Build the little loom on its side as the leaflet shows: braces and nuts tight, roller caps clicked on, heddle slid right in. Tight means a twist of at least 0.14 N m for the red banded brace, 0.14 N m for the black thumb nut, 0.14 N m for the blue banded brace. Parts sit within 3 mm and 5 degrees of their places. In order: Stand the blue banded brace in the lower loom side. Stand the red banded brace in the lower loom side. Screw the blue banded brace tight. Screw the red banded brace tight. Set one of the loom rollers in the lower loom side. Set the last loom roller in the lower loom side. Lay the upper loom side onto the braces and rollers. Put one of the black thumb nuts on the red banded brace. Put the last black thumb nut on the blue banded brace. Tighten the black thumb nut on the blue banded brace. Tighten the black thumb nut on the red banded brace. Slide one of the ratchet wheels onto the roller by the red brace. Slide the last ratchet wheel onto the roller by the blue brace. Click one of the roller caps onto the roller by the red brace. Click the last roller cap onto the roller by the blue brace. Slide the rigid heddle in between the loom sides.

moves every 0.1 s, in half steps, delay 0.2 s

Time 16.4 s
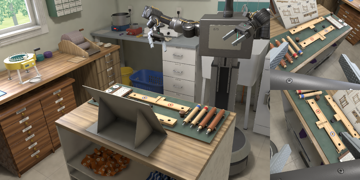C527 R534636660510568427424458451110e525596774 L624610590416553490490503599110e733595572

hold
R500496500 L500496500
R500486500e500486500 L500486500e500486500
R500470500e500470500 L500470500e500470500
R500456500e500456500 L500456500e500456500
R502446501e500452500 L502446501e500450500
R502442501e500450500 L502442501e499446502
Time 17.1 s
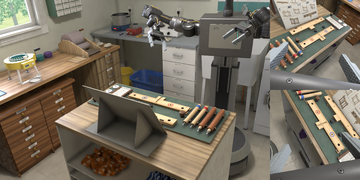C527 R534634660510568427424458450110e525594774 L624607590416553490490503600110e733592572

R500444500e500450500 L500444500e499446502
R500452500e500452500 L500452500e500452500
R500454500e500452500 L500454500e500454500
R500452500e500452500 L500452500e500452500
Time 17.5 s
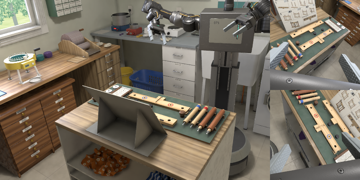C527 R534623661510567427424458450110e525584774 L624596591416553490490503599110e733582572

R500452500e500452500 L500452500e500452500
R500452500e500454500 L500454500e500454500
R500456500e500456500 L500456500e500456500
R500456500e500456500 L500456500e500456500
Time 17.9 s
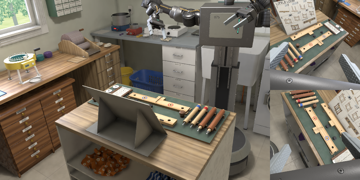C527 R534613661510568427424458450110e525574774 L624586590416553490490503599110e733572572

R501458498e500454500 L500456500e500456500
R501462498e500458500 L502464501e501462498
R500474500e500466500 L502474501e502470497
hold
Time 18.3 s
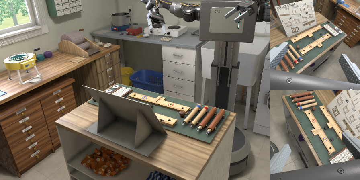C527 R534605660510568427424458450110e525566774 L624578590416553490490503599110e733563572

hold
hold
hold
hold
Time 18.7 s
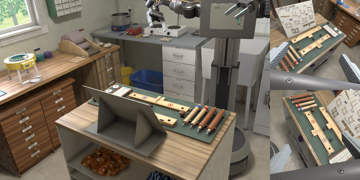C527 R534602661510568427424458450110e525561774 L624575591416553490490503599110e733560572

R502498501
B500500497
B500500490
B500500479
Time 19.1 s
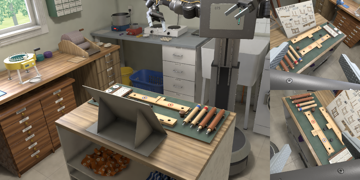C527 R534601661510568427424458450110e525561774 L624575591416553490490503600110e733560572

L497500500 B500500469
R498500503 B500500461
B499500453
Re506488502 B499500444
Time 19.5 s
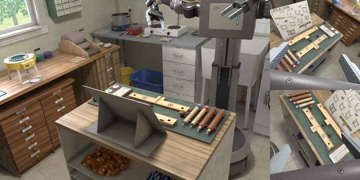C527 R532601669505568426421458456110e529561781 L616575593415553496497503600110e726560568

R500498503 B500500437
B500500431
L499500502 B499500427
B499500422
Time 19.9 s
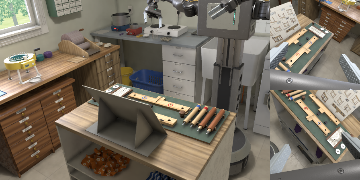C527 R528601693492568427415458470110e544560802 L598575603416553511514503599110e703560560

R500500503 B500500418
B500500418
L500500500 B499500417
B499500418
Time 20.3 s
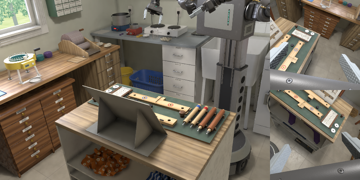C527 R528601724476567430410458490110e569560826 L576575621421553530537503593110e670560555

B500500419
B500500421
B499500427
B499500431
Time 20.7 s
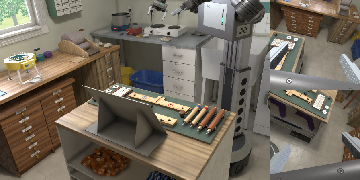C527 R537601756460567438410458512110e602560845 L559575644430553548558503581110e633560557

B500500437
B500500445
B500500453
L501500496 B499500461
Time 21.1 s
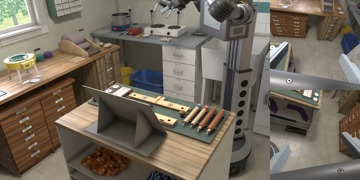C527 R550601780448567447414458530110e632560855 L549575666441553561573503568110e604560567

R500500497 B500500470
B500500480
R500500497 B500500490
R498500496e494512505 L498500496 B503500497
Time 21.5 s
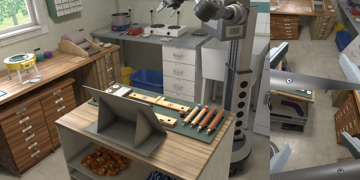C527 R559601791443567453418458539110e651560857 L546575678448553567580503560110e588560574

B513500500
R497500498 L497500498 B526500501
B539500500
B549500500
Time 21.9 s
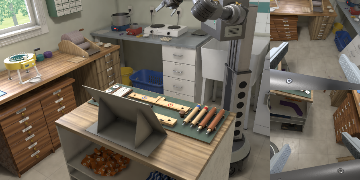C527 R558601792442567454419457540110e650561858 L544574679448552567580503559110e584560575

B557500500
B562500500
B564500499
B564500499
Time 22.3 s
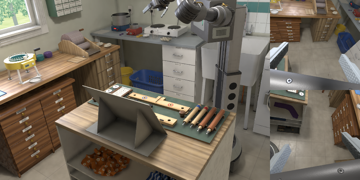C527 R535601789443568454419458540110e631561855 L520575676448553567580503559110e564560573

B560500499
B554500499
B545500499
B534500500
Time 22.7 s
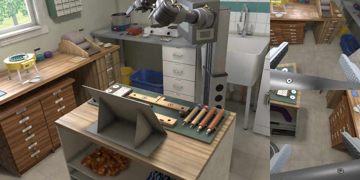C527 R509601786443568454419458540110e605561852 L494575673449553568581503559110e538560570

B521500500
B509500501
B502500506
B499500516
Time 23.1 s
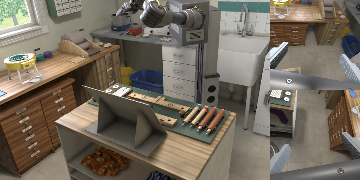C527 R495602785443568454418458540110e590561851 L481575672449553568581502559110e522560568

B499500529
R494500495 L496502495 B500500540
B500500550
L497502493 B500500558
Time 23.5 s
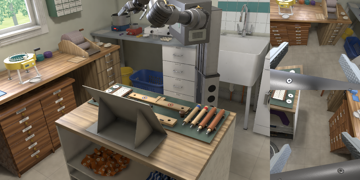C527 R492601779445567451417458535110e583561850 L484574666445553564577503564110e528560565

B500500566
R504498498 B500500572
B500500578
L501500498 B500500580
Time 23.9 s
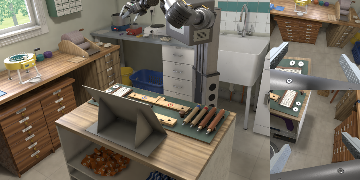C527 R478601758455568442412458520110e557561845 L491575645434553554565503576110e551560555

B500500580
B500500580
B500500578
B500500574
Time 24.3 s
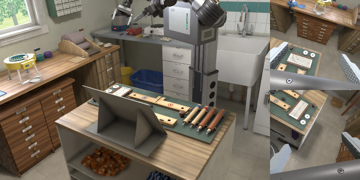C527 R467601728470568433409458499110e524561831 L506575621424553537545503589110e585560547

B500500568
B500500561
B500500553
R500500503 B500500543
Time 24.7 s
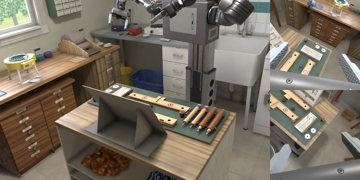C527 R464601699485568428412458479110e496561812 L525575603417553520525503597110e618560548

L499500502 B500500532
B500500521
L498500503 B500500510
R498500503
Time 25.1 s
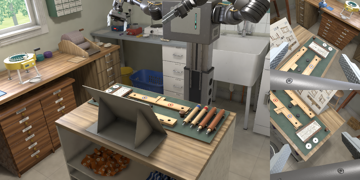C527 R465601683493568427415458469110e482561797 L537575595416553510513503599110e638560552

L496500502
hold
hold
hold
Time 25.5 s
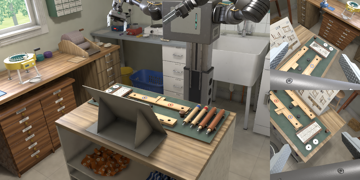C527 R465601682494568427415458468110e481561795 L537575595416553509512503599110e640560553

R500510490501500498470 L506514495502496497460
R498524479501500496500 L510532490503492492460
R497550460504500491500 L516560477506486485460
R494568444507500487500 L521584468510480480460
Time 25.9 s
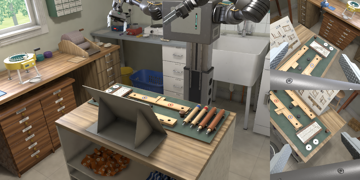C527 R465602681494568427415458468100e480561795 L538576594416554508511502599106e640560553

R493584431506500485500 L528604461513474475460
R492588425507500483500 L532608459512472474466e511508498
R495590425507500483500 L534610460513472472500e511504498
R497588426509500484500 L535608461512472474500e510502500
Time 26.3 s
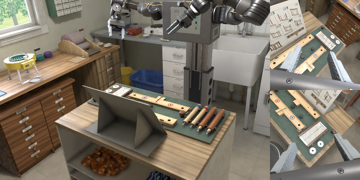C527 R464616670501571429412467467080e466570784 L542593588424565501496494600049e641564552

R500588428508502486500 L536610464513474472500e501508498
R503588428507502483500 L537612463511472471500e494518495
R510588428507502483500 L535610461513472472500e487518498
R519588430507502480500 L535610461513472472500e491518496
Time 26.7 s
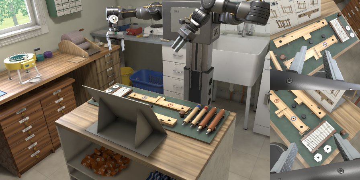C527 R463634656509574433408479465080e452591764 L549615581437578494477489597036e643565551

R526582433507504480500 L537608463513472472500e485524497
R531576441506504482500 L539608464512472474500e484536495
R527556456503504485500 L537606465512474474500e481542496
R518536471501502491500 L537606465513474472500e480526498
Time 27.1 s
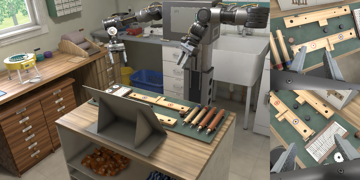C527 R467650642518575436406494466080e448608748 L556637573455589491456487589036e641569550

R508518486501502496500 L537606465511472471500e471528499
R504506495 L537608465510472473500e474538498
L536606467512472474500
L536606467512472474500
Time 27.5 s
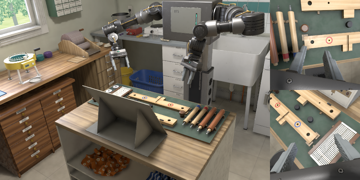C527 R470657637522575437405500467080e449615740 L563658566474596492438490578036e637576550

L536602467512474474500
L534594470510476475500
L524570478508482481500
L515546486504488488500
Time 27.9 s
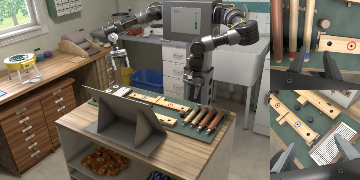C527 R470657637522574437405500468080e449615740 L570678560492600497424496565036e631587550

L507522493502494494500
hold
hold
hold
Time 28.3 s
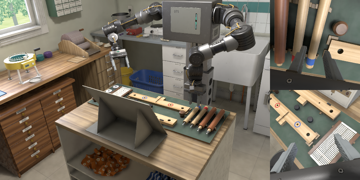C527 R470657637522574437405500468080e449615740 L573687557500600500419500559036e628593551

hold
L498506496
L496516492
L492530487
L487540483499500502500
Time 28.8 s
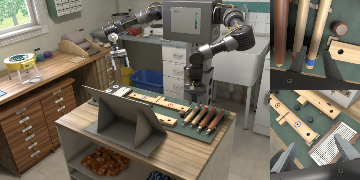C527 R470657637522574437405500468080e449615740 L573688556500600500419500559036e628593551

L486548482
L489548485
L493546490
L496538492
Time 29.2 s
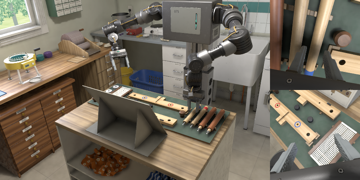C527 R470657637522574437405500468080e449615740 L570696553500600500419500559036e625598552

L498524496
hold
hold
hold
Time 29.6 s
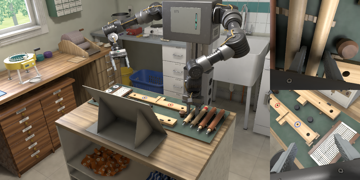C527 R470657637522574437405500468080e449615740 L570702552500600500419500559036e623602553

L500500500500498500464
hold
hold
hold
hold
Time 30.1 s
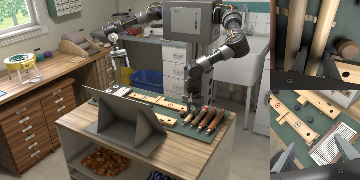C527 R470657637522574437405500468080e449615740 L570702552500600500419500558025e623603553

hold
L500494500
L502482501
L499462502499502502500e505470494
L494444505498502503500
L485436511493504510500
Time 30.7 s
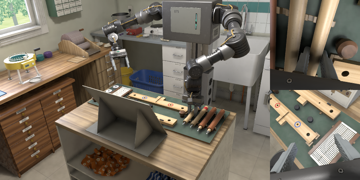C527 R470657637522574437405500468080e449615740 L570701552500600500419500558023e623602553

L474440518490508517500
L463450527487512525500
L455456532483514530500
L450460535481516533500
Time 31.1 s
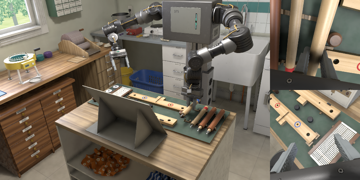C527 R470657637522574437405500467080e449615740 L567690554493600495421497561023e626595551

L450458535481516533500
L450460535481516533500
L449458537481516533500
L449462537481516533500
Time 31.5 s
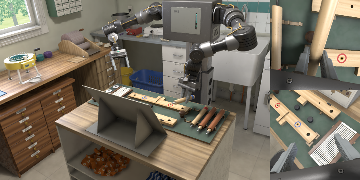C527 R470657637522574437405500467080e449615740 L557681560472595485429489569023e631594550

L446464540481516533500e510522500
L444472543481516533500e505532504
L440478548481516536500e510548507
L438484549481516536500
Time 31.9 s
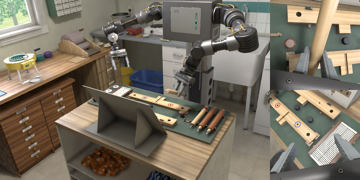C527 R470657637522574437405500467080e449615740 L547674568450584478440485578023e633596550

L436488550481516536500
L437490553480516535500
L439492554480516535500
L437492553480516535500e497604542
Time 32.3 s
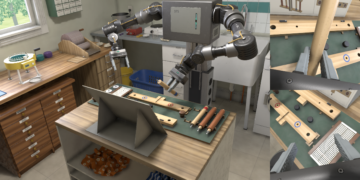C527 R470657637522574437405500468080e449615740 L535670577430567475453483586023e634608553

L438490551480516535500e482596546
L437490553479516536500e468590551
L437492553479516536500
L439492554479514536500
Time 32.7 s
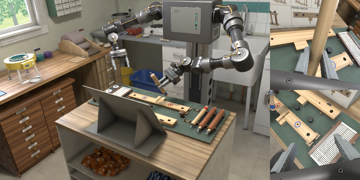C527 R470657637522574437405500468080e449615740 L522669588415546476466485593023e633627560

L440490555479514536500
L442490557480516535500
L442492557481516533500
L452502549484514528500
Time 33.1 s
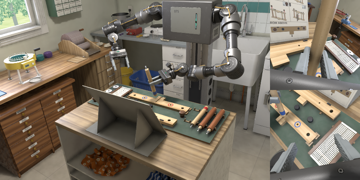C527 R470657637522574437405500468080e449615740 L510667598404522480478492597023e625641570

L467514535488510521500
L484518518495506511500
L494512508
L499504502
